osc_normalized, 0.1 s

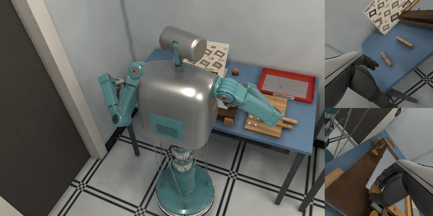R 362 -201 100, 14 2 -99, 3 100 3, 19, tips 14 29 124, 20 62 125, 4 63 125. L 151 490 196, 0 0 -100, -100 0 0, 96, tips 15 12 123, 21 -106 124, 4 -106 125. Base. Camera -910 -423 1401, 60 35 -72, 41 -91 -9

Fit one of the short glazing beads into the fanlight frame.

[0.000, 0.000, -0.014, 0.000, 0.000, 0.000, 0.92, 0.000, 0.000, 0.000, 0.000, 0.000, 0.000, 0.000, 0.000, 0.000, 0.000, 0.000, 0.000, 0.000, 0.000, 0.000, -1.00, 0.000, 0.000, 0.000, 0.000, 0.000, 0.000, 0.000, 0.000, 0.000, 0.000, 0.000, 0.000]
